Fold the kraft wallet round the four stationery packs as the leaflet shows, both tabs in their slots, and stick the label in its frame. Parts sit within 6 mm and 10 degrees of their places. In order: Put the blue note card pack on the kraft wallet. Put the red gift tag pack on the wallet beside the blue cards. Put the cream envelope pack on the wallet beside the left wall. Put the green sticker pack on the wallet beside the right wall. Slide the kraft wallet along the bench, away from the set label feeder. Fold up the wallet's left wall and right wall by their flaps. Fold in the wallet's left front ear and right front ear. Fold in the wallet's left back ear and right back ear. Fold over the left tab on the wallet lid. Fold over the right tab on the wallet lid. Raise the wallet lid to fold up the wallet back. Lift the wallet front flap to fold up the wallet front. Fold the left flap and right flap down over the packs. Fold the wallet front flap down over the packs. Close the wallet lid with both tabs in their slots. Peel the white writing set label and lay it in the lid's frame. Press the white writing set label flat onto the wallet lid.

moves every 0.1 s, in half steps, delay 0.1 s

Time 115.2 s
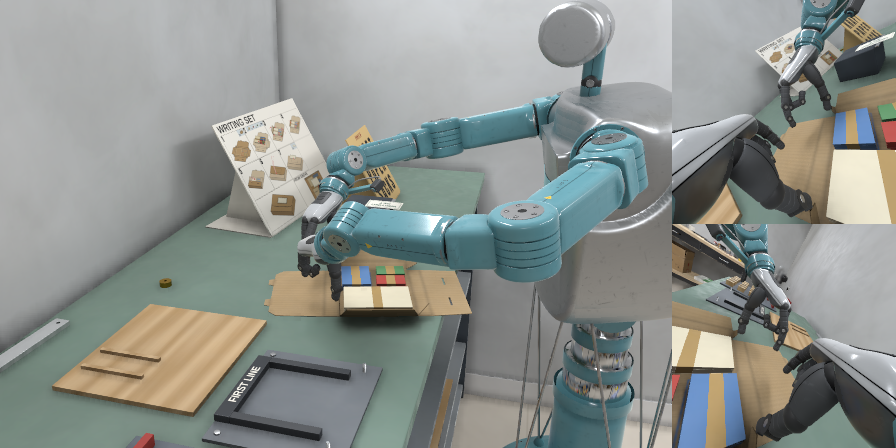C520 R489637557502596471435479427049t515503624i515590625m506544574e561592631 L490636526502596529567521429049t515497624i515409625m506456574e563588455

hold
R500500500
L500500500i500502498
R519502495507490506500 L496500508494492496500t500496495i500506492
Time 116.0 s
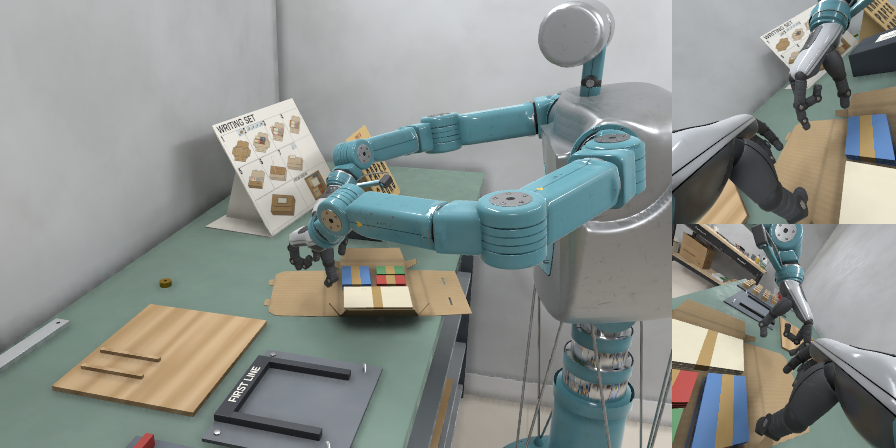C520 R496635555496598478446480418049t515503624i515590625m506544574e561590636 L487635529505597522576511436040t516492618i515416617m506456574e559584458

R563502485517472517500 L484498521483472489500t500499498i500500499
R563502485516472520500 L485500523483472489500t500500498i500499499
R563500485516472520500 L485500523481474488500
R562500488517472517500 L483498523481474488500t499500498
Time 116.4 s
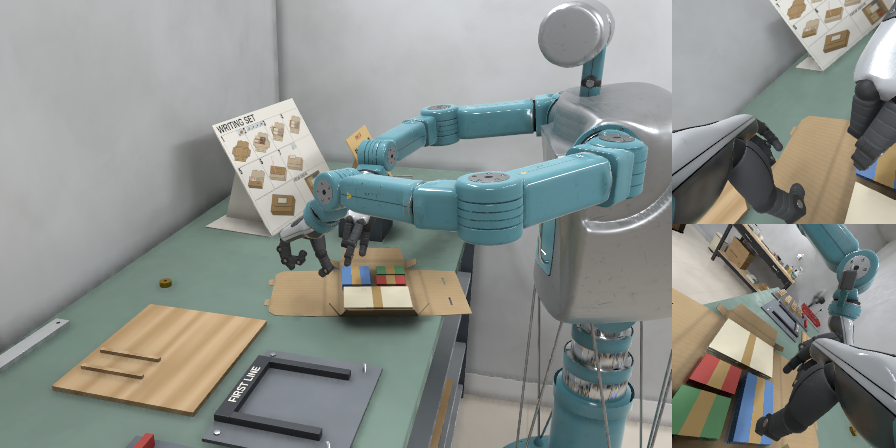C520 R509635553485598489467484407049t515503624i515590625m506544574e561587641 L484635533511599511588496452036t516489614i515418614m506456574e552579466

R562504488517472517500e499476503 L485500523483474487500
R563504485517472517500 L483502523483472489500
R563506485517472517500 L482506521483474489500
R548514491514478514500 L476520517486480490500
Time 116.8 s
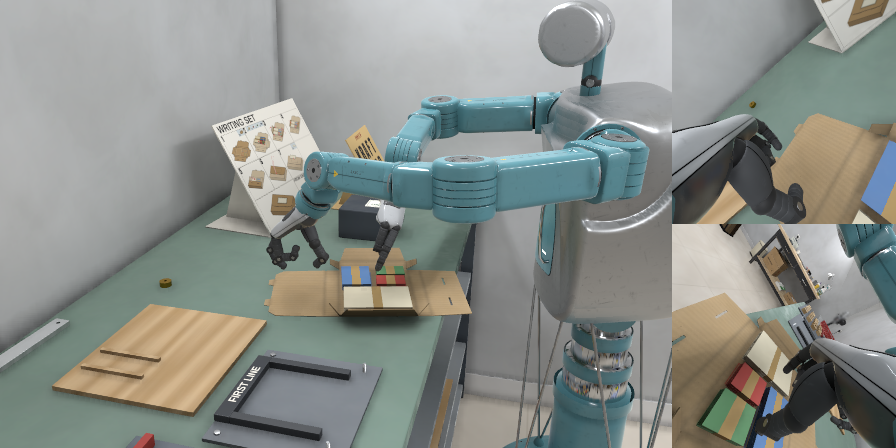C520 R522636550473596497489493401049t515503624i515590625m506544574e561582643 L480635537519598501594482472037t515489612i515417614m506456574e545576478

R530522493507486508500 L472536510492488495500
R514530497503494503500 L470548505495494498500
R506532498 L470552500
R502528499 L479542501
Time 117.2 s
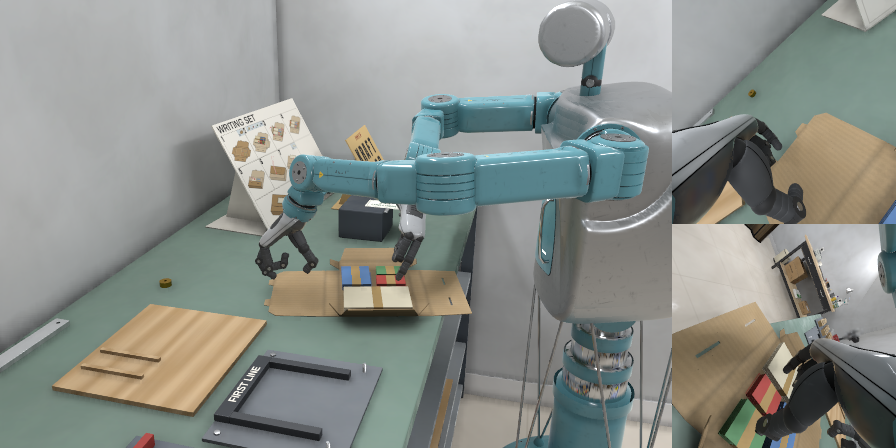C520 R529640549466594500501500400049t515503624i515590625m506544574e561582642 L475642540525597496596475484037t515489612i515417614m506456574e541579490

R500520500 L492528501
R500510500 L506514500
Rt500501500 L516504498501500502500
R498508501i500501500 L516492498
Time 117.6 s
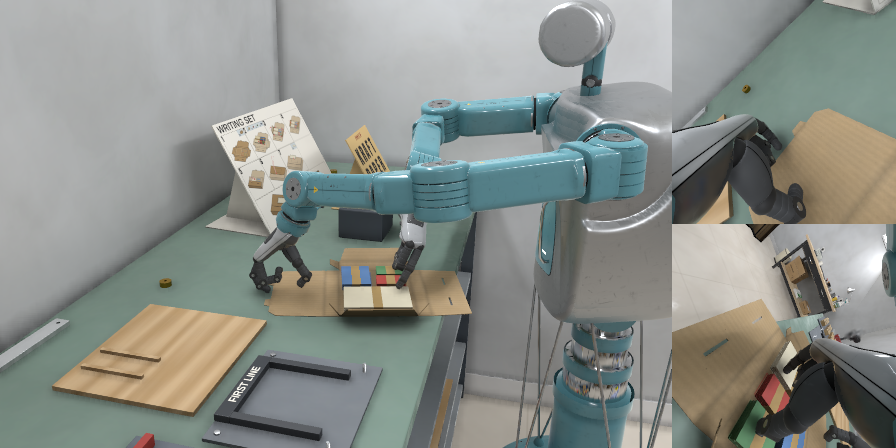C520 R530644549465594500501500400050t515502624i515590625m506544574e561585641 L473648540524597496596476484037t515489612i515417613m506456574e540582493

L508480499
L504470500i500503500e499478496
Ri501501500 L506464500
Rt501502501 L511458500i500504499
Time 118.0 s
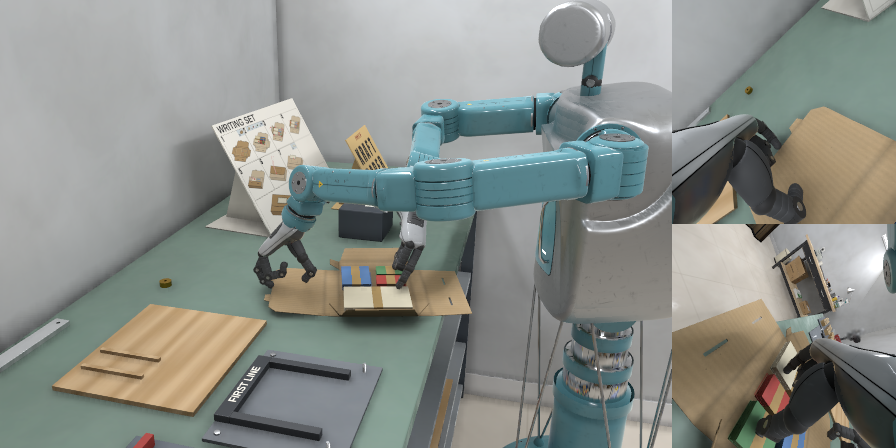C520 R530644549466594500501500400050t515502624i515590625m506544574e561585641 L475644540523597496596476484038t515489612i515415614m506456574e541580490

Ri501501500 L513456500i500505499
L522456501
Rt501502500 L528454500i501506500
Rt501503500 L534456500
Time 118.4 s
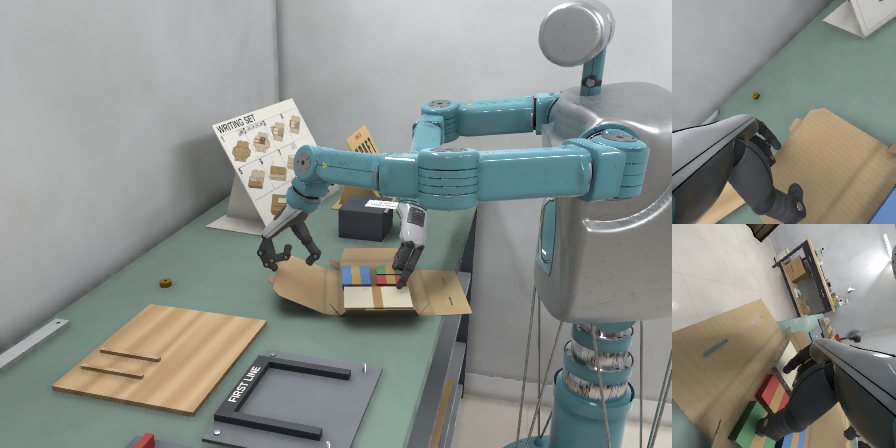C520 R530643549466594500501500400050t515502625i515590625m506544574e561585641 L478635540523597496596477484038t515489612i514415613m506456574e542575487

L534462500i501507500
L502472499
L458482501i501506500
Ri501501500 L453490500i501500500
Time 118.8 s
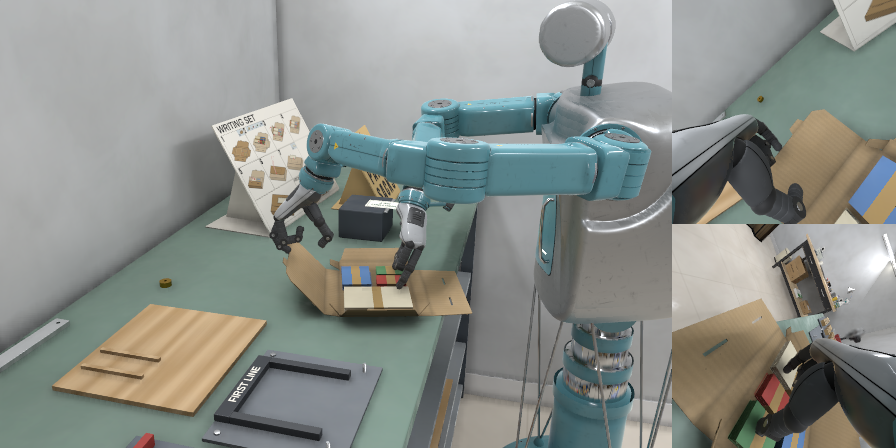C520 R530644549465594500501500400050t515502624i515591625m506544574e561585641 L482626540523597496596477484035t515489612i515420613m506456574e543571483

Li500497500
Li499496500
Rt502503500
Li500498500
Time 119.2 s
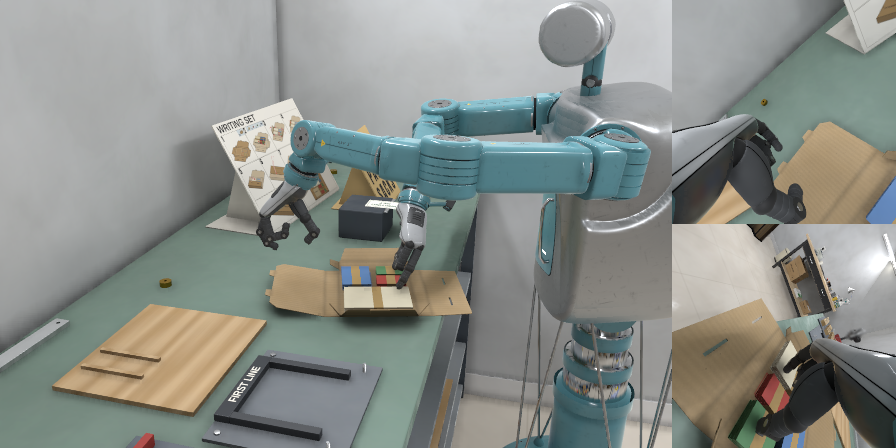C520 R530644549465594500500500400050t515503624i515591625m506544574e561585641 L477625540524597496596476484036t515489612i515419613m506456574e542571488

hold
L497500499
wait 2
L484516487500496500500t500499498i500502498e498500505
L471532472500494500500t501493494i501508494
